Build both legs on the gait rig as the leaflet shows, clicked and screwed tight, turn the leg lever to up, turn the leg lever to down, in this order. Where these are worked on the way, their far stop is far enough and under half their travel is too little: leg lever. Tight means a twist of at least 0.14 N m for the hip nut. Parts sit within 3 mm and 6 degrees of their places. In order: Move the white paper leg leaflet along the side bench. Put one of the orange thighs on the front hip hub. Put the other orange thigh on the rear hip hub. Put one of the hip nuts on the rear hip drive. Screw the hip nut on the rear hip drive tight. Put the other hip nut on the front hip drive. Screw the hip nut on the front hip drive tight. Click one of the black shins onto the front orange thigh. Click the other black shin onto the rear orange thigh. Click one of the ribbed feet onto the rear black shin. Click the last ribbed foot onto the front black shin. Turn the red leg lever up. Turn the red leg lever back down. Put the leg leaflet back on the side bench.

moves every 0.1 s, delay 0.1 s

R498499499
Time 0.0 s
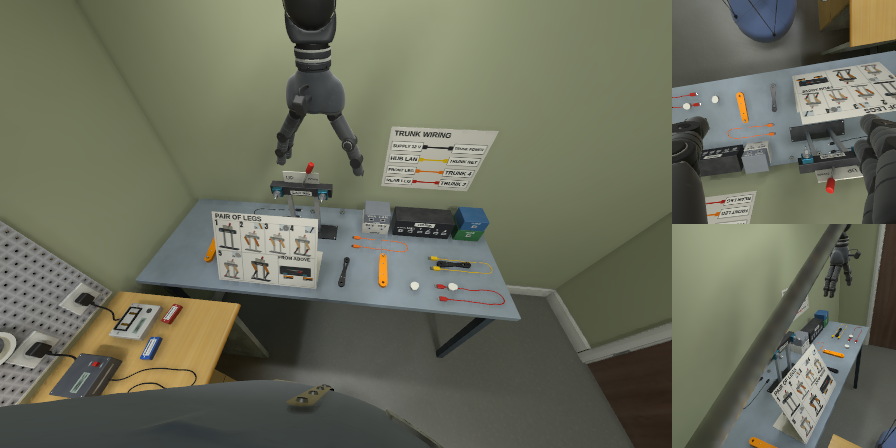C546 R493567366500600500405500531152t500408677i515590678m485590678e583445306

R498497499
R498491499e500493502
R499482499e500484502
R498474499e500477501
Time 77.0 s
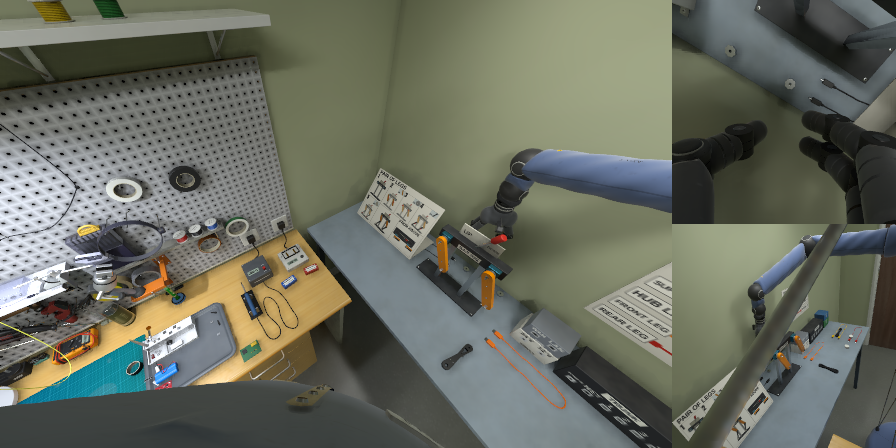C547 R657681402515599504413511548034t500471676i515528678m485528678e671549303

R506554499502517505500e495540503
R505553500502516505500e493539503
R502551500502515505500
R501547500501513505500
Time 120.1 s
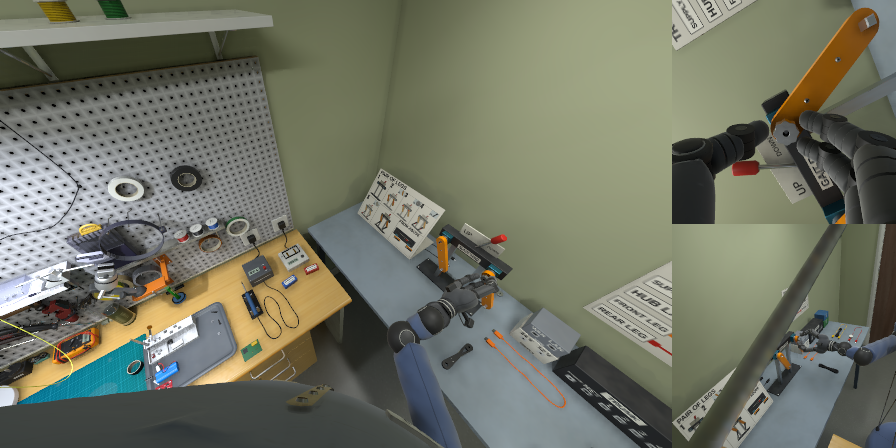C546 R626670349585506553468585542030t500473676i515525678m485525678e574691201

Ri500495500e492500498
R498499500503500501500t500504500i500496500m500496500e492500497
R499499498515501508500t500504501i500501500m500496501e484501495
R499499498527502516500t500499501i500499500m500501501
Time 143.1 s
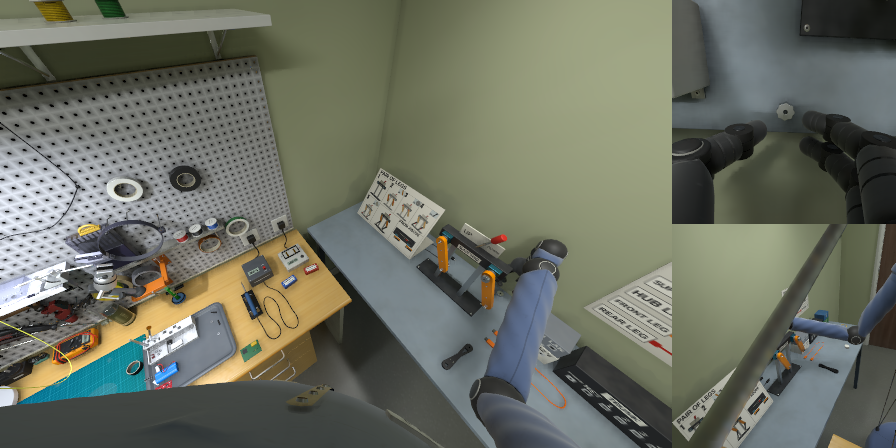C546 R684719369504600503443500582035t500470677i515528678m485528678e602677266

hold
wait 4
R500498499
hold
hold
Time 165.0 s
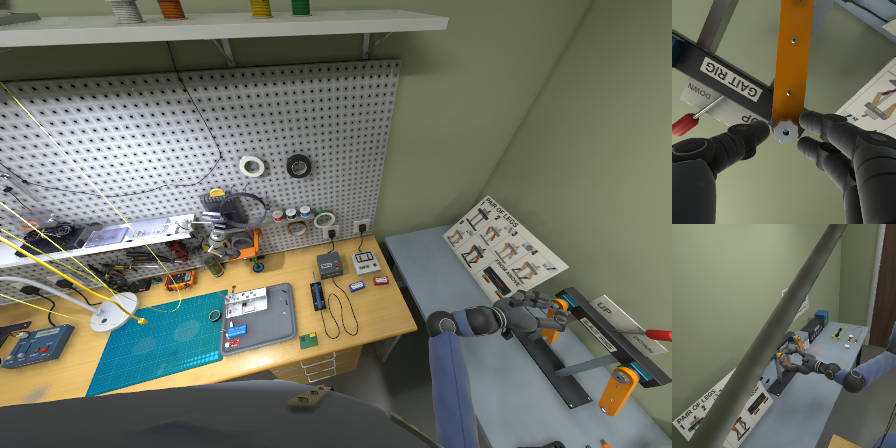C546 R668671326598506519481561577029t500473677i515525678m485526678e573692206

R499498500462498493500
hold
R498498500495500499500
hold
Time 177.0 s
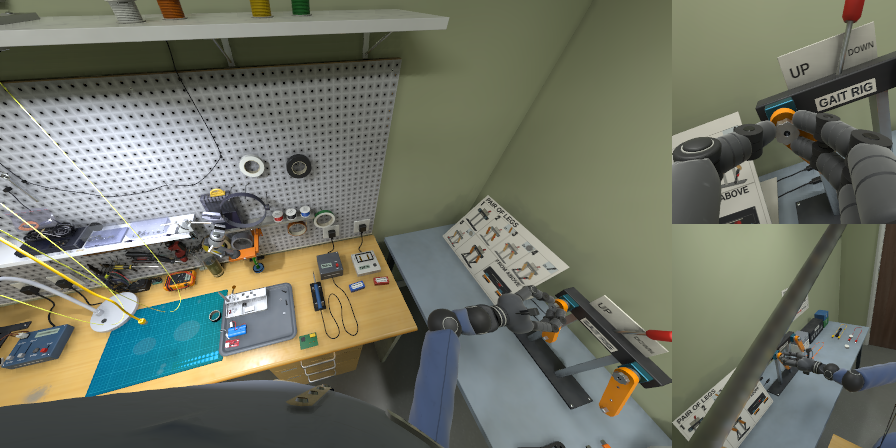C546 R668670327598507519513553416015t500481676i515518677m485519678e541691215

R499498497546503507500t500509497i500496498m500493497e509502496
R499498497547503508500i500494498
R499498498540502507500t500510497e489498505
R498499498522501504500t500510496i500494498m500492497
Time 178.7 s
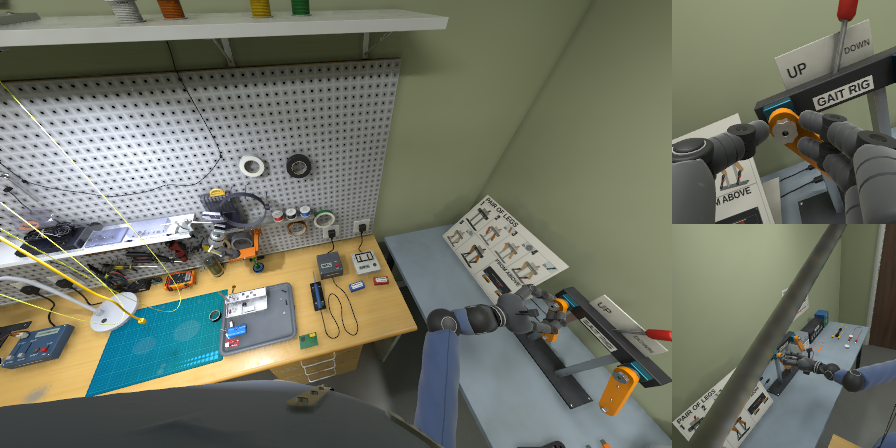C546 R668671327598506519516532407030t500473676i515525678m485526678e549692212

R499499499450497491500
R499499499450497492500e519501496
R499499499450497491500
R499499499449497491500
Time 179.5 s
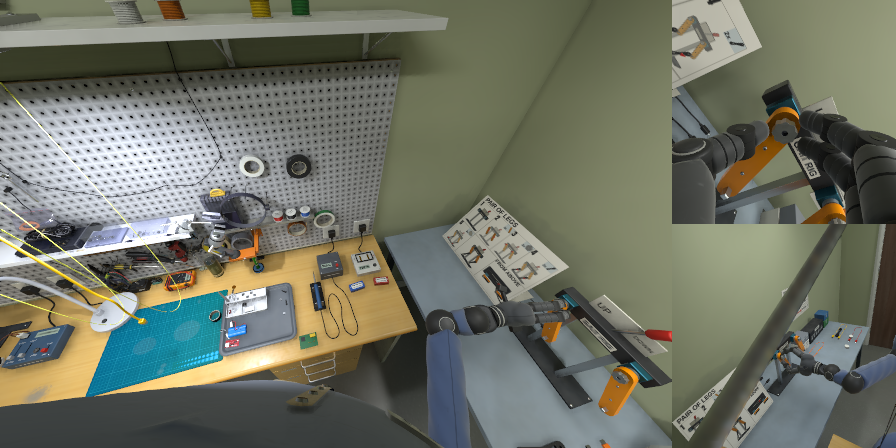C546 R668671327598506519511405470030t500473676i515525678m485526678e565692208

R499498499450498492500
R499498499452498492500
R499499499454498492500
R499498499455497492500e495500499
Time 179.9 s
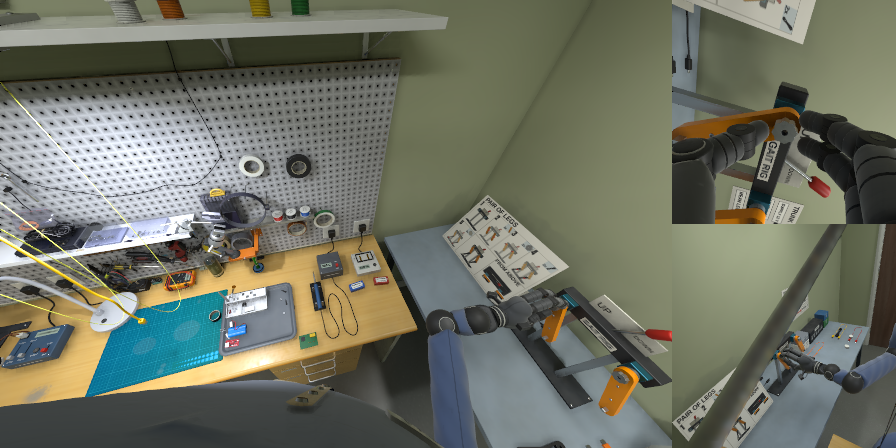C546 R668671327598506519498408539030t500473676i515525678m485526678e570692208

R499497499454497492500
R498498498453497492500
R498498499454498491500
R499498499455498492500
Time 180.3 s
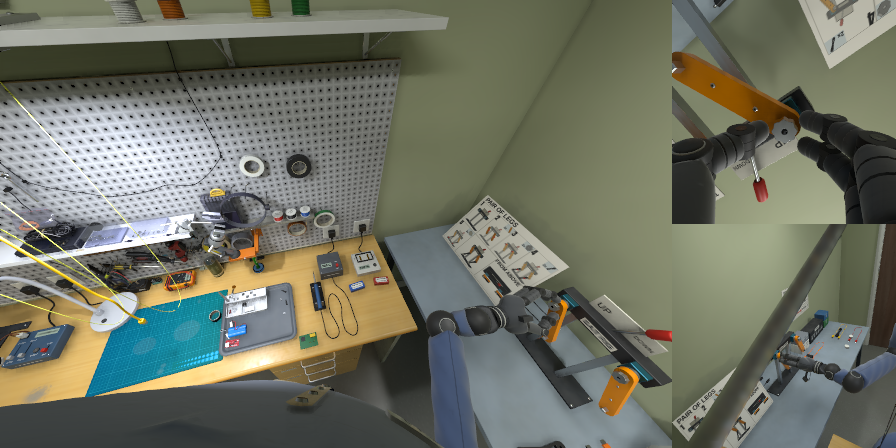C546 R668671326598506519487446583030t500473676i515525678m485526678e570692207

R499498499456498492500e492501502
R499497499456497492500
R498498499455497492500
R500497500454497492500
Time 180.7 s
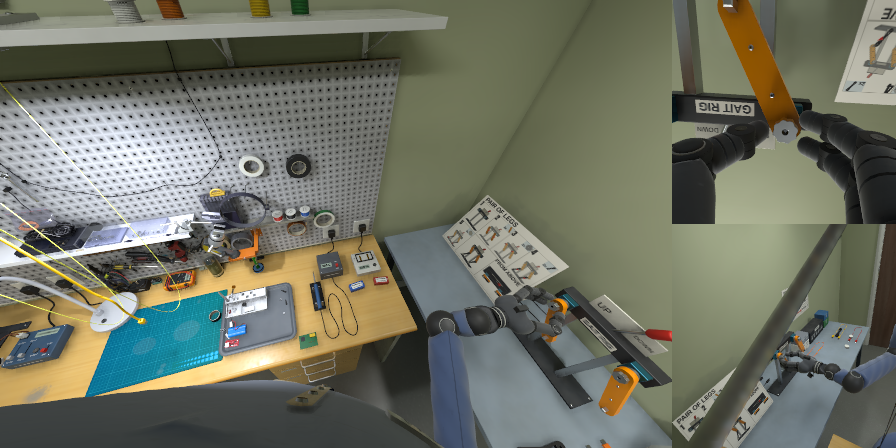C546 R668670326598506519480508598030t500473676i515525678m485526678e569692207

R500498500453498492500
R500498500454498491500e496500503
R499498500454498491500e489501503
R498498500465498494500
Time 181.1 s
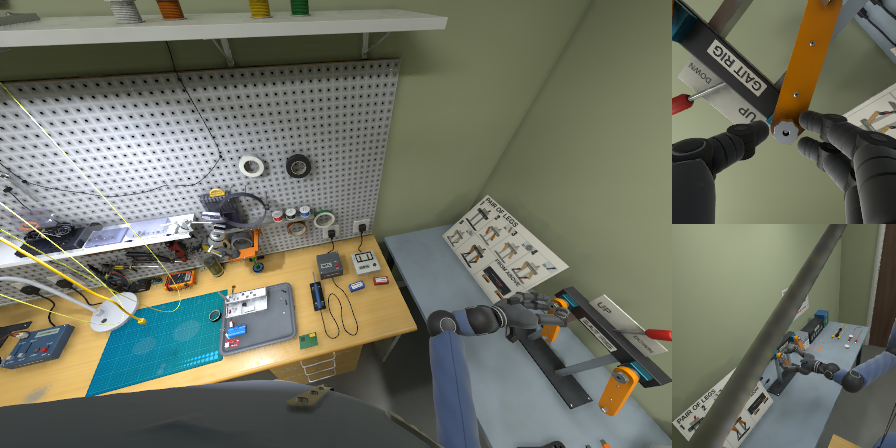C546 R668671327598506519482569570030t500473676i515525678m485526678e571692207

R498497500483499497500
R499498499
hold
hold
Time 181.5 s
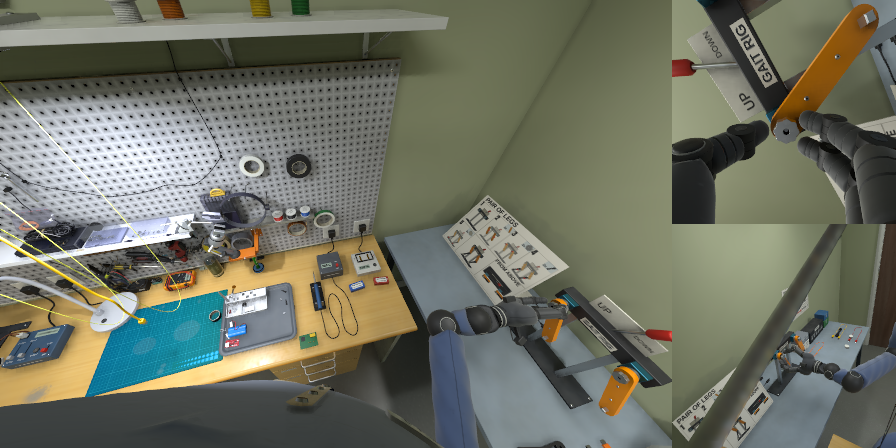C546 R668670327598506519485584551030t500473676i515525678m485526678e570692207

Rt500504500i500496500m500496500
hold
Rt500504500i500496500
Rt500504500i500496500m500496500
Rt500504500m500496500
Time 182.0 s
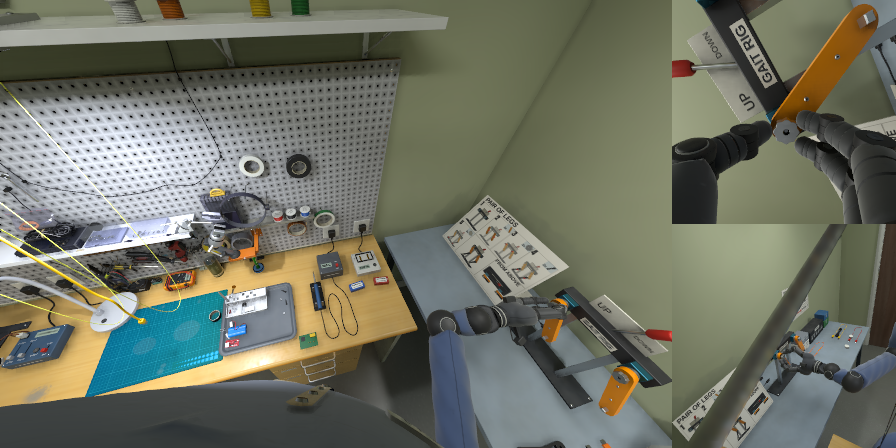C546 R668670327598506519485584552022t500477676i515521678m485522678e570692207

Rt500500501i500501500m500500501
Rt500507497i500494498m500495498
Rt500512495i500490496m500492497
R499499500510500502500t500508497i500493498m500495498
R499499499529501505500t500509497i500493498m500495499
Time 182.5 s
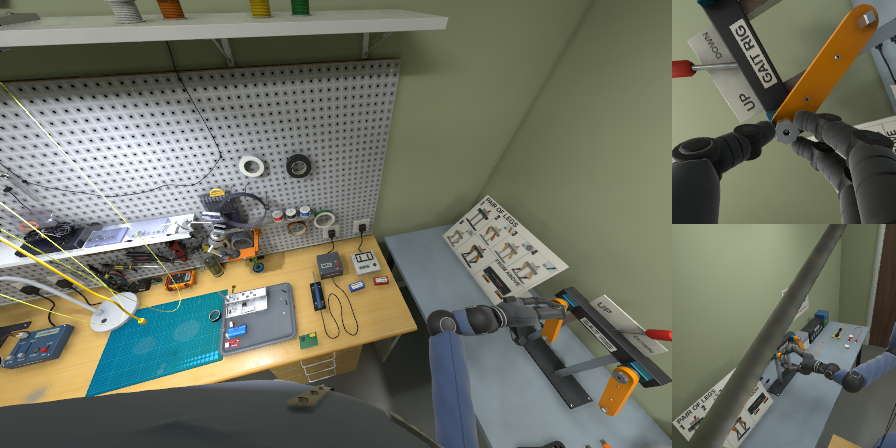C546 R668670327598506519485584552016t500480676i515519677m485518677e570692208

R498499499543502507500t500511496i500492498m500494498
R498499499548503508500t500513495i500490497m500492498
R498499499548503509500t500514494i500489496m500492497
R498499499549503509500t500515494m500491497
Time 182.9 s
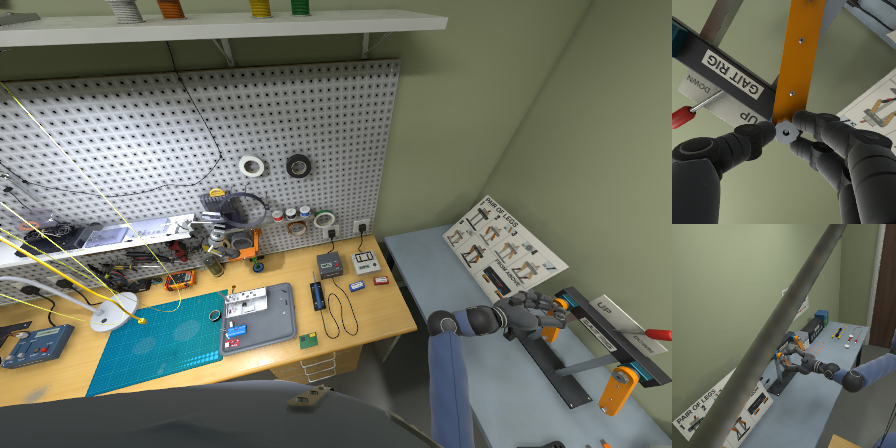C546 R669671326598506519480537591015t500480676i515518677m485517677e563692208

R498499499548503508500e488500502
R498499499548503508500i500490497m500492497
R498499499549503508500
R498499500549503508500
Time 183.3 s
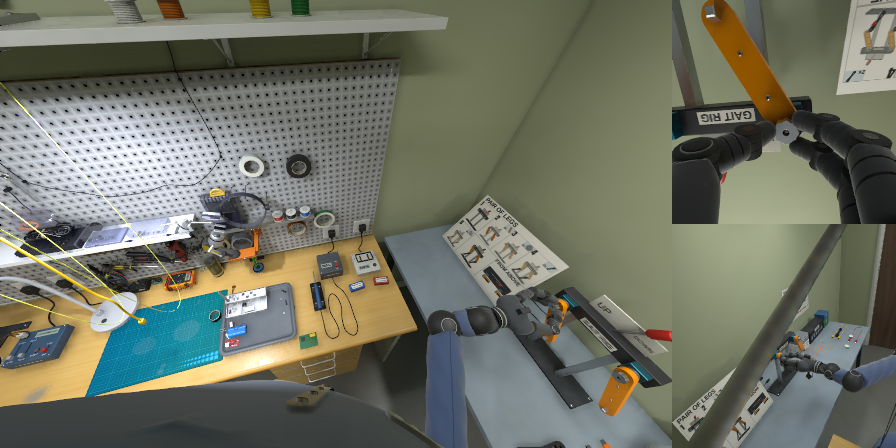C546 R669671326598506519483476596014t500480676i515517677m485517677e559692209

R498498500548503508500
R498498500549502508500t500514495i500491498m500493498
R498498500550503508500e486499504
R498498500550503509500t500513495i500492498m500494498
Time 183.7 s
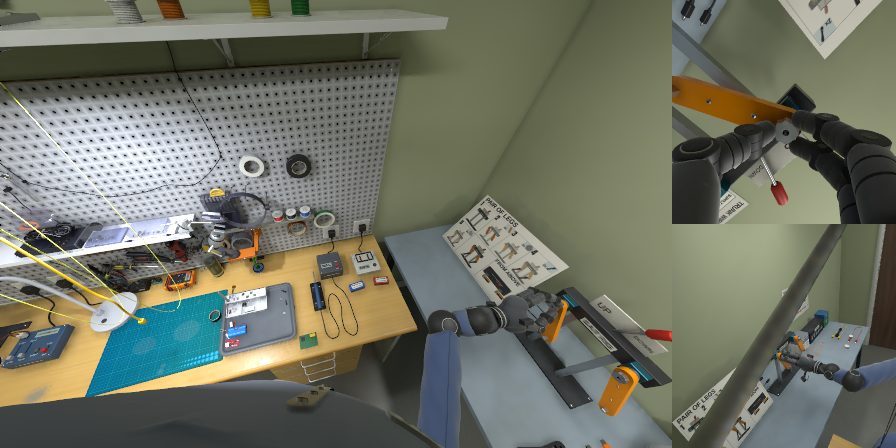C546 R669671326598506519494418557014t500480676i515517677m485517677e551692211

R499498500551503509500t500512495i500493497m500495498
R498498500550503508500t500511496i500495498m500496499
R498498500547503508500t500510497m500497499
R499498500545502508500i500495499e497500502
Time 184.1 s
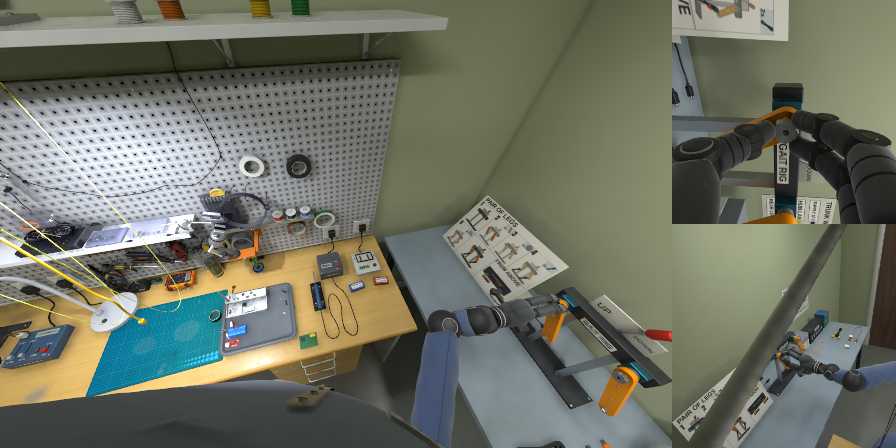C546 R668672327598506519510403480015t500480676i515517677m485517677e541691214

R498498500545502508500e510502497
R499498499544503507500t500509497i500495499
R499497499544503507500t500508497i500495499m500497499e493499505
R499497500545503508500t500507497i500496499e505500500
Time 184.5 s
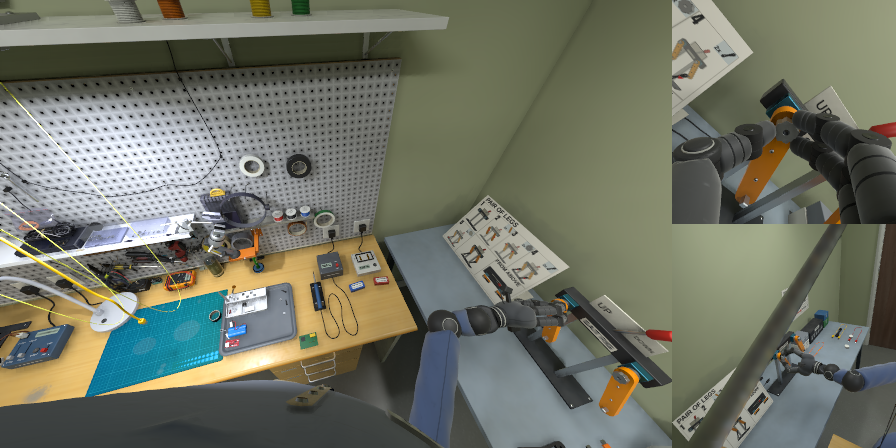C546 R668671327598506519518430431015t500480677i515518677m485517677e542691214

R499497499545502508500t500506497m500498499e510501498
R499497499544502508500t500506498i500497499
R499497499544503508500e495500504
R499497499544503507500t500508497i500495498m500496498e508501500
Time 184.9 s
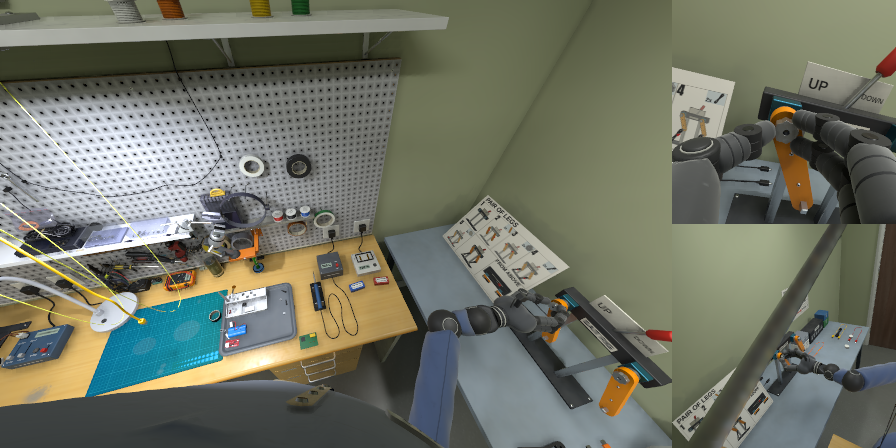C546 R668671327598506520520497402016t500480676i515518678m485518677e541691214

R499498499544503507500t500509497e506501499
R499498498544503508500i500494498m500494498
R499498498544503508500t500509497i500493498e501500501
R499498498545503508500t500510497e509501498
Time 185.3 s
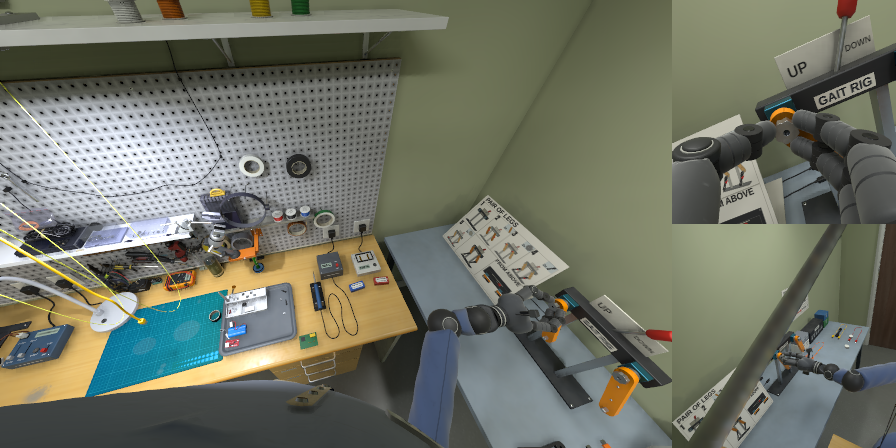C546 R668671327598506519514551415015t500480676i515518678m485518677e542691215

R499498498547503508500
R499498498548503509500t500509497e487498506
R499499499534502506500t500508497
R499499499514501502500t500507498i500494498m500496499
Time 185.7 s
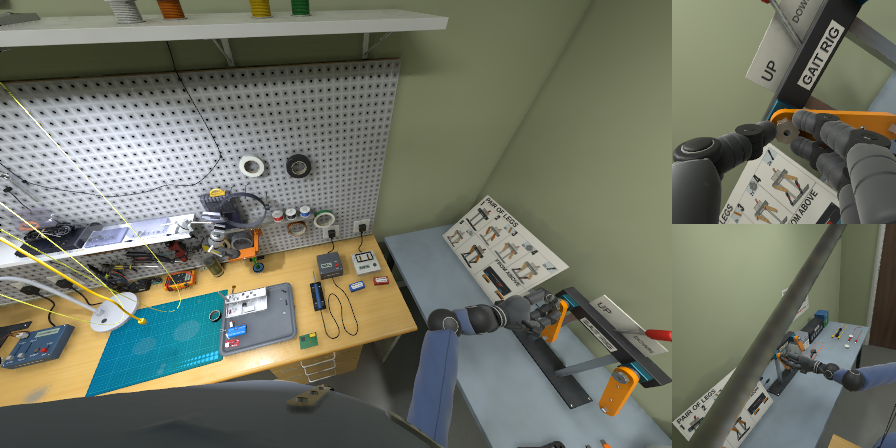C546 R668670327598506519501594465015t500481676i515518678m485518677e541691215

Rt500505498i500495498m500497499
R499499499500500500500t500504499i500496499m500498500
Rt500503499i500497499
Rt500502500i500499500m500499500
R498499499t500500499i500501500m500500499
Rt500499500i500502500m500502500
Rt500497500i500503500m500503500
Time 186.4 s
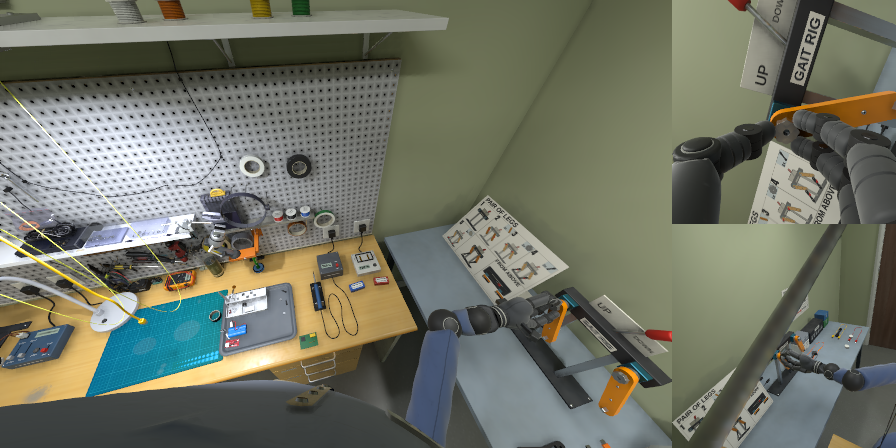C546 R668670327598506519499597477017t500479677i515519679m485518678e540691215

Rt500497500i500504500m500505500
Rt500495500i500506500m500506501
hold
hold
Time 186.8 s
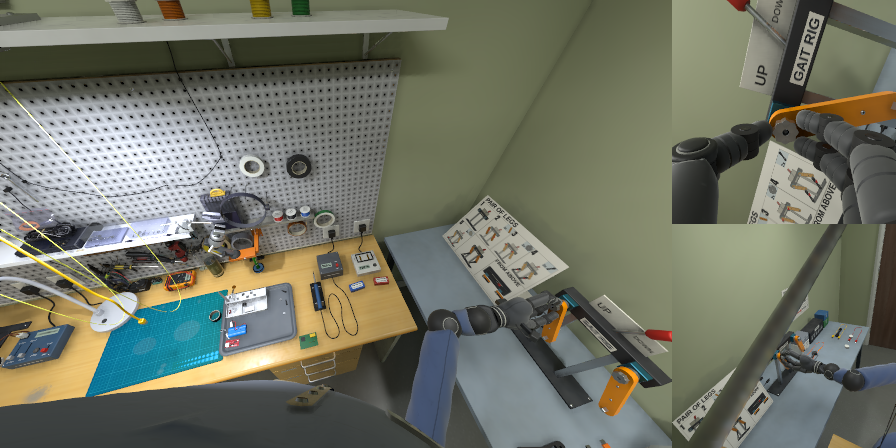C546 R668671327598506519499597477027t500475677i515524678m485524678e540691215

Rm500501500
R499498499499500500500
R499498500484499497500
R499498500464498494500
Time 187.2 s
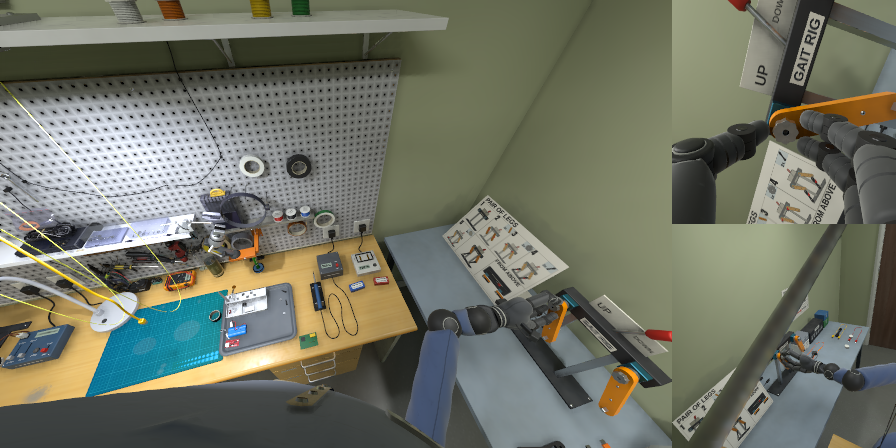C546 R668671327598506519499597475030t500473677i515526678m485525678e540691215

R498499500452497491500e520503494
R498499500450497491500
R499499500449497491500e521502494
R499499500450497491500
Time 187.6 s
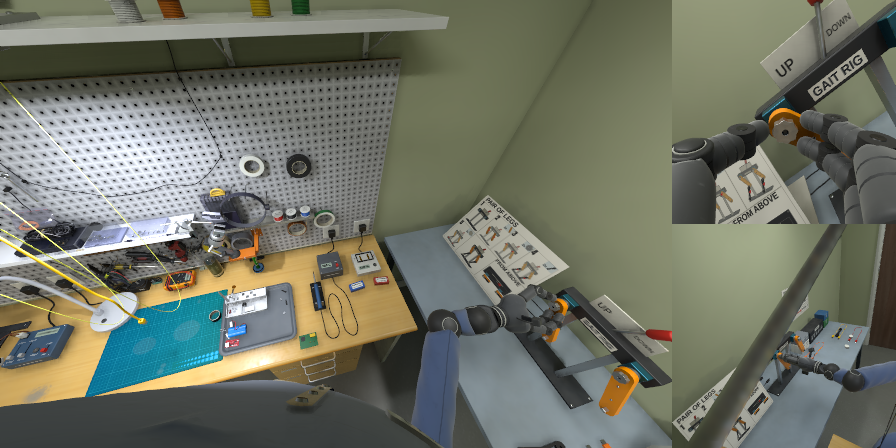C546 R668671327598506519514551415030t500473677i515526678m485525678e548692212

R499499500450498491500e520501495
R498499500449498491500
R499499499450497491500
R499499499450497491500e519501495
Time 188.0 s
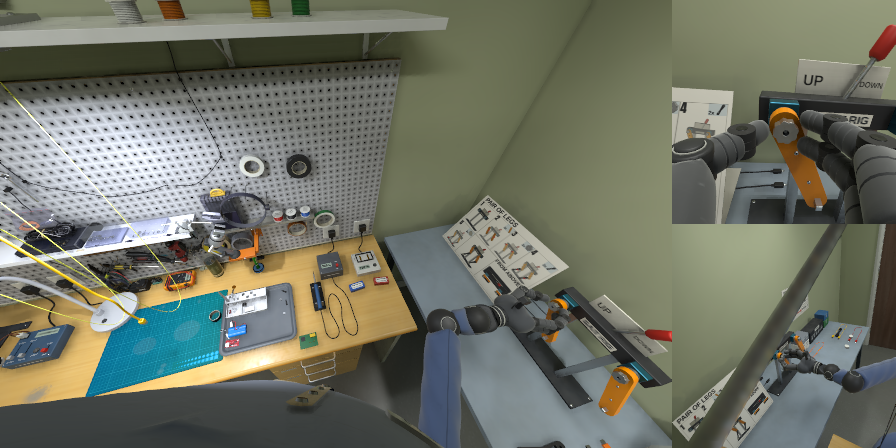C546 R668671327598506519520479404030t500473677i515526678m485525678e555692210

R499498499450497491500
R499499499450498491500e519500497
R498499499449498491500
R499499499451498492500
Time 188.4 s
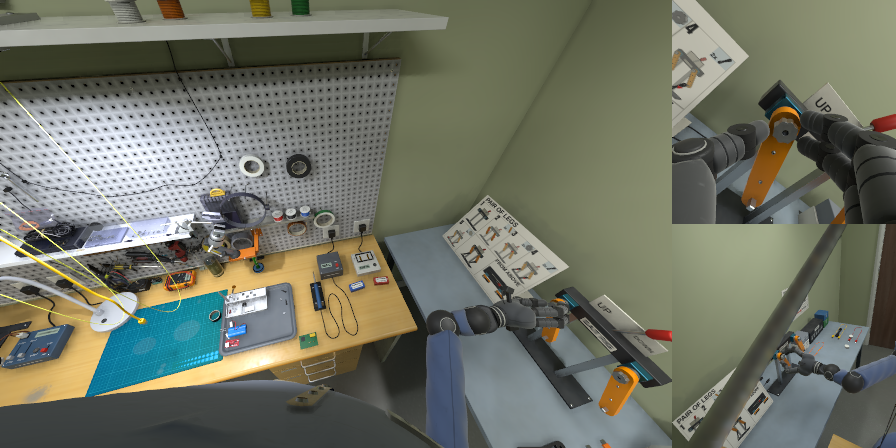C546 R668671327598505519515418444030t500473677i515526678m485525678e562692209

R499499499451497492500e517499497
R499499498451497492500
R499498498452497491500
R499498499452498491500e517499499
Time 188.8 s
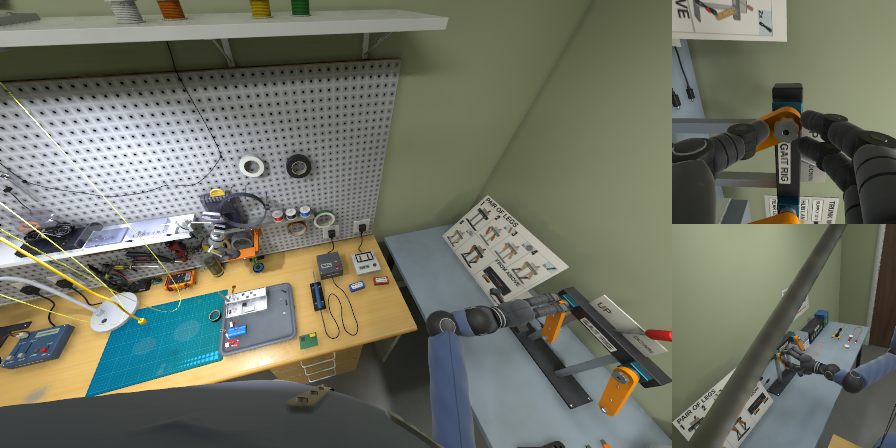C546 R668671327598506519506400503030t500473677i515526678m485525678e567692207

R499498499451498491500
R499498499453498492500e497500502
R498498499455498493500e488501502
R497498499456498492500
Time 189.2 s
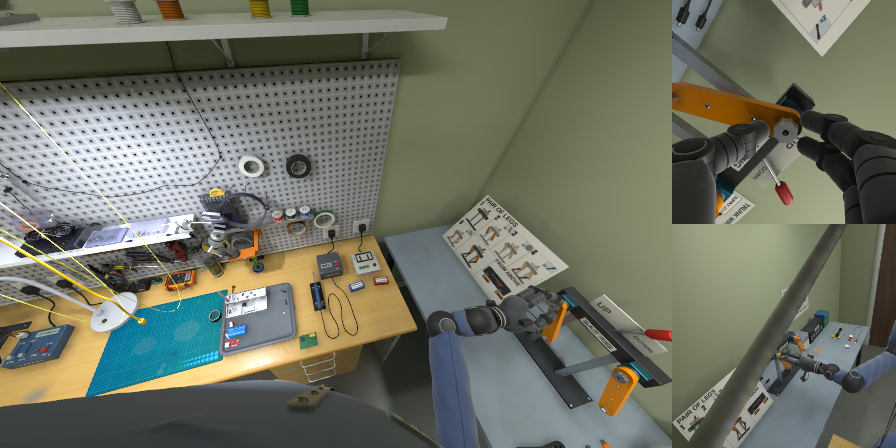C546 R668671326598506519492425566030t500473677i515526678m485525678e571692207

R499497499454497492500
R500498499453497492500
R500498499454497492500e492501502
R499498500455498491500
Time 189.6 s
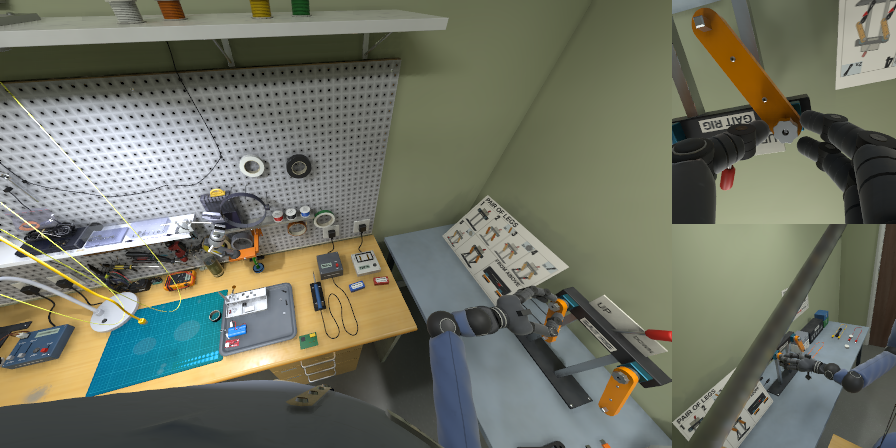C546 R668671326598506519481491598030t500473677i515526678m485525678e570692207

R497497500455498491500
R499497500453497491500
R501498499453497492500
R500498499454498492500e505500501
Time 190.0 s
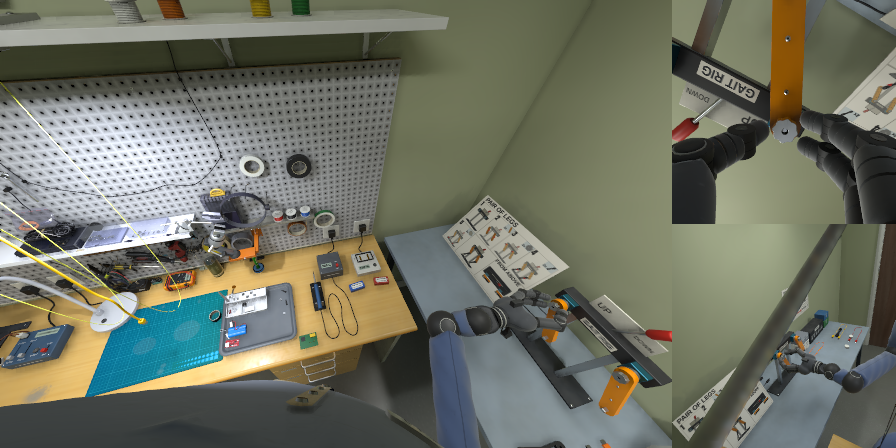C546 R669671326598506519481557580030t500473677i515526678m485525678e573692206

R499498500459498493500e489501504
R498498500474499495500
hold
hold
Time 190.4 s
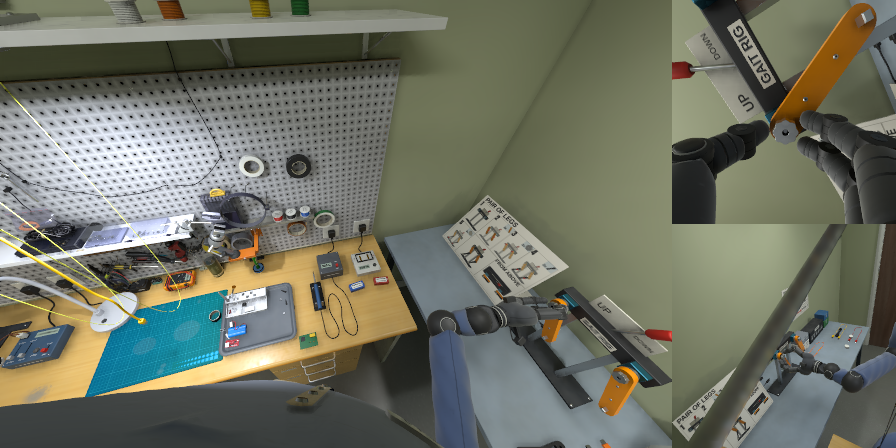C546 R669670327598506519485584552030t500473677i515526678m485525678e570692207

R500499499500500500500
hold
hold
hold
hold
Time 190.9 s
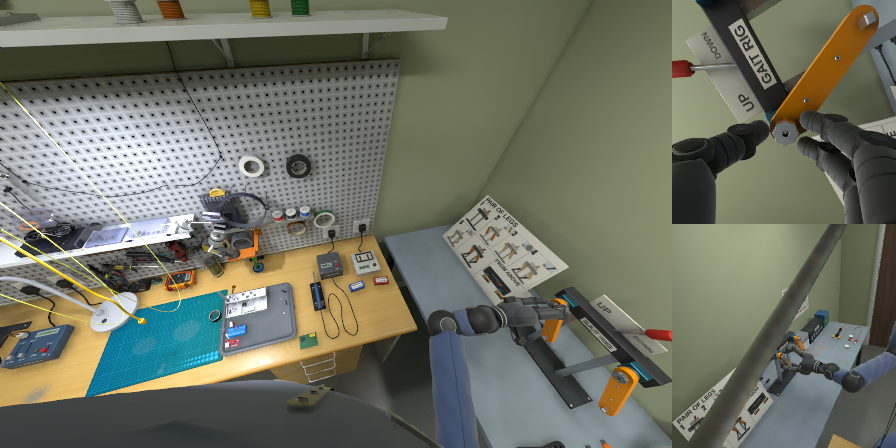C546 R669671327598506519485584551030t500473677i515526678m485525678e570692207

R498498499
R498497499
hold
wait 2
R499499500t500505500i500494500m500495500e492501502
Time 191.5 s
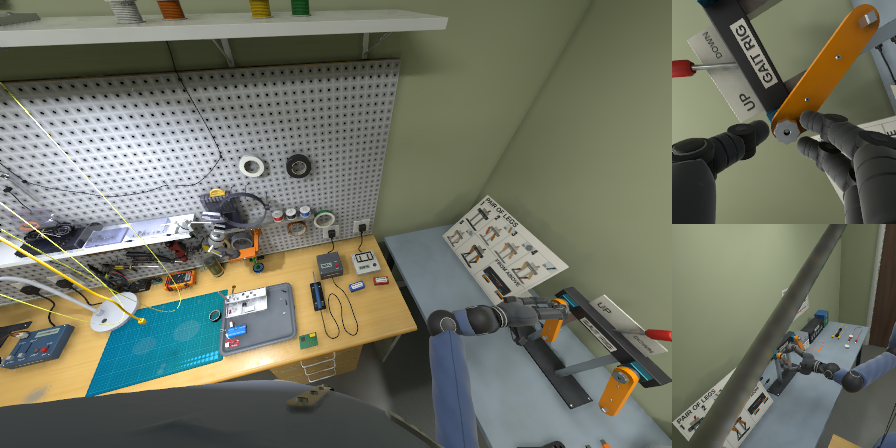C546 R669670326598506519485584551030t500473677i515526678m485525678e570692207

Re487501503
R498499500t500505500i500494500m500495500
R498499500503500500500t500505500i500495500m500495500e492500501
R499499499515501502500t500507497i500494498m500495498e483501502
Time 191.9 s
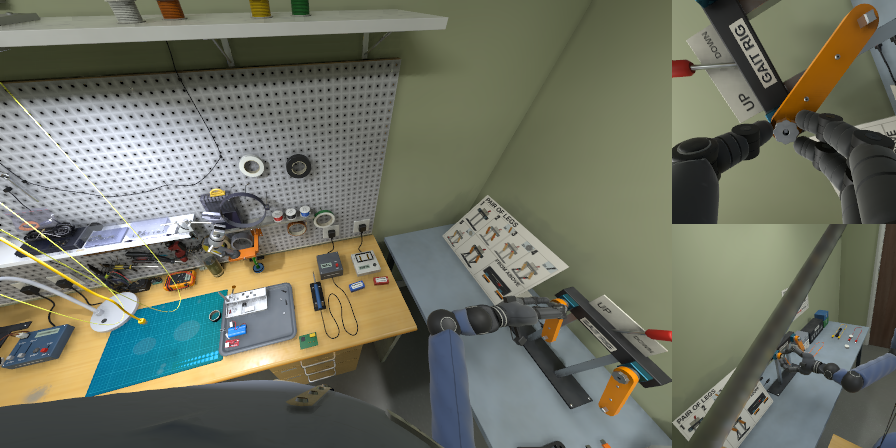C546 R669670327598506519485584551021t500477677i515521678m485521678e566692208

R499499499529501505500t500516493i500488495m500488495
R499499499537502507500t500521490i500485493m500483493
R498499499544502508500t500519492i500487495m500485494
R498499499548503508500t500520492i500487495m500483494
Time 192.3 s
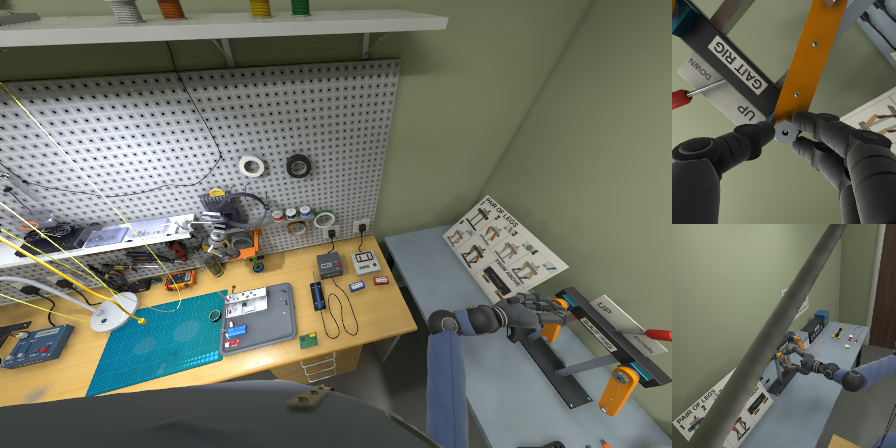C546 R669671327598507519480554582016t500480676i515517677m485520678e558692210

R498499499550503508500t500520491i500487495
R498499499550503508500m500482493
R498499499551503509500
R497499500551504509500t500519492i500490497
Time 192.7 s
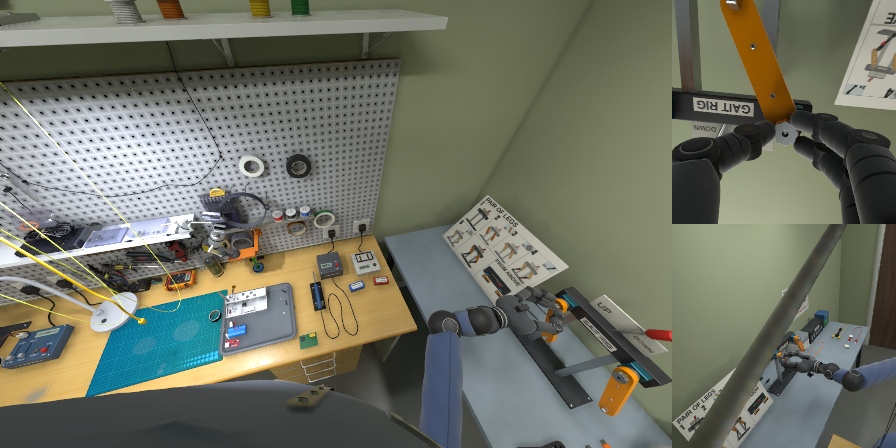C546 R669671326598506520481494598016t500480676i515516677m485521678e552692210

R497498500549504509500e494500505
R497498500547503508500
R498498499546503508500
R498499500547503508500t500519492i500492497m500483493e485499509
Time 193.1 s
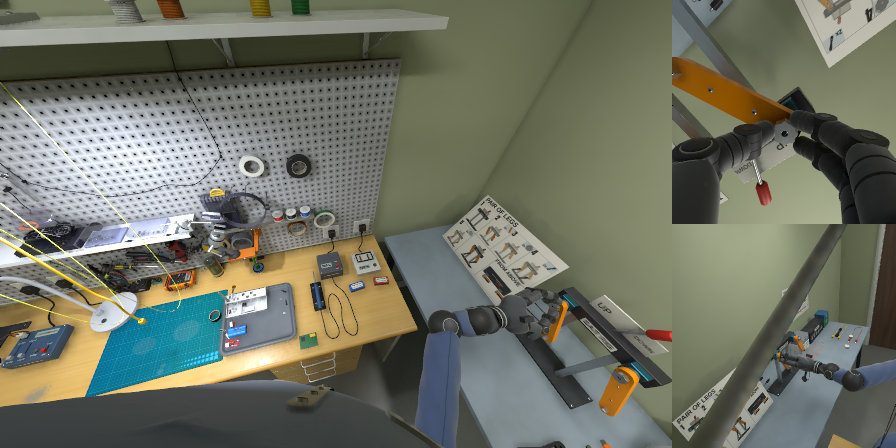C546 R669671326598506520490429570016t500479676i515515677m485521678e548692211

R498498500548503509500t500518493i500493498m500484494
R498498500548503509500t500516493i500494498m500486494e488498508
R498498500546503509500t500513495i500497499m500488495e495499505
R498498500544503508500t500514494i500496499m500486495e505501501
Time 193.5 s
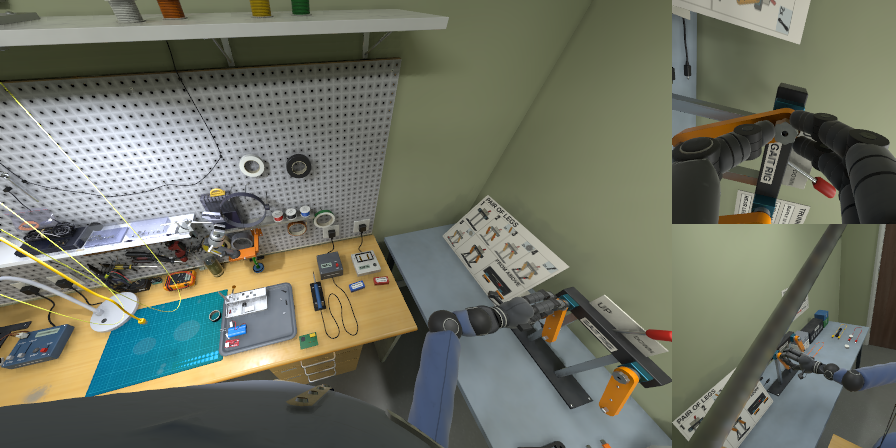C546 R669671327598506520504401510016t500479676i515515677m485521678e542691214

R498498500545503508500t500516493i500493498m500493498e511502499
R498498500544503508500t500517493m500492498
R499498500542503508500m500491497e492499505
R498497499539502507500e498499503
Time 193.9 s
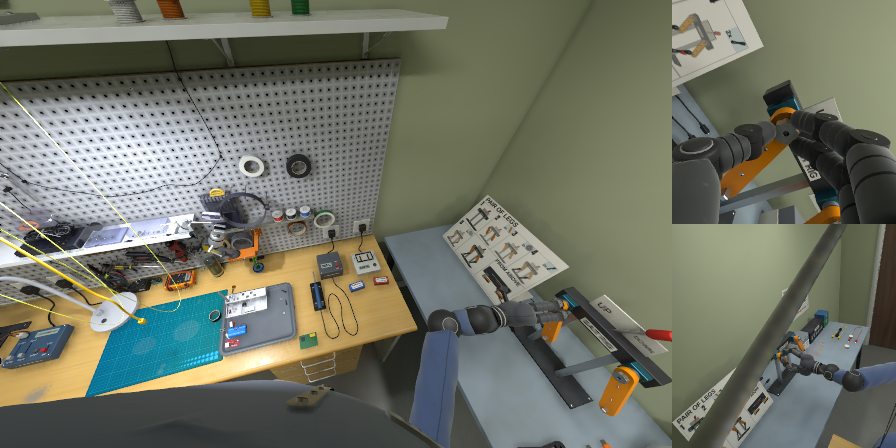C546 R668671327598506519516420442014t500480676i515516677m485518677e541691215

R498497499538502507500e511501497
R499498499538502507500t500515494
R499498499539502507500e495499503
R499498498538503506500
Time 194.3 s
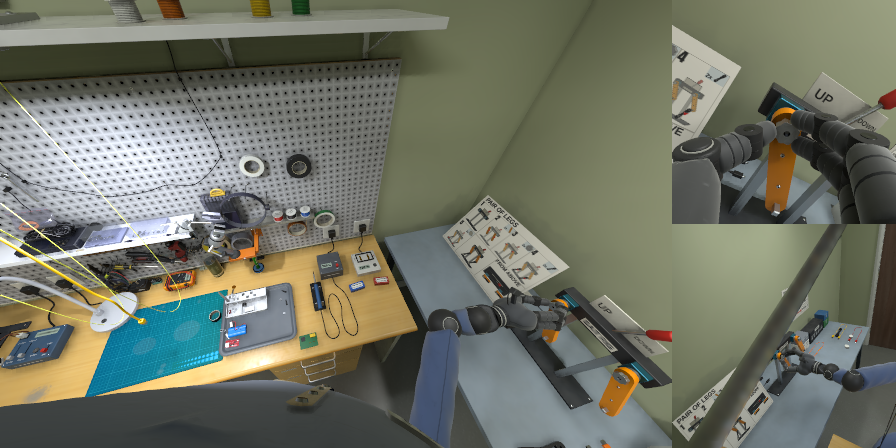C546 R669671327598506520520458412015t500481676i515516677m485519678e543692214

R499500498526502504500t500514494i500496498m500486495
Rt500513495i500500499
R499502498502500501500t500511495i500502500
hold
